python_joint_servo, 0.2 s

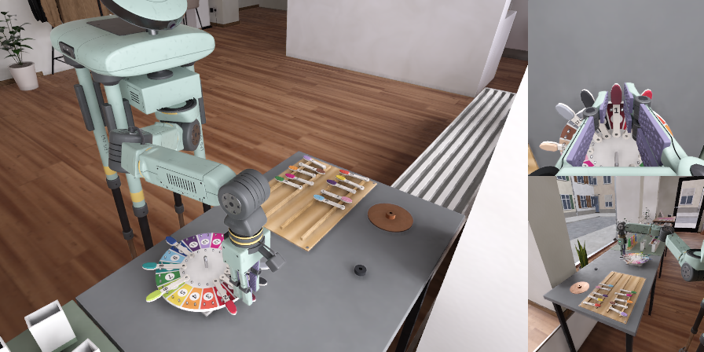R joints 55 111 -94 66 -69 95 6, 805 -211 69, 0 0 -100, 11 -99 -1, 23. Torso joints 550. Base. Camera 1204 -535 690, -61 57 -55, 68 73 -1
arm.servo_j([0.953, 1.937, -1.633, 1.159, -1.205, 1.663, 0.098])
arm.gripper.move(0.023)
torso.move(0.550)
base.move(0.000, 0.000, 0.000)

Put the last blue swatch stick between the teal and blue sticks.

arm.servo_j([0.956, 1.964, -1.612, 1.192, -1.185, 1.679, 0.128])
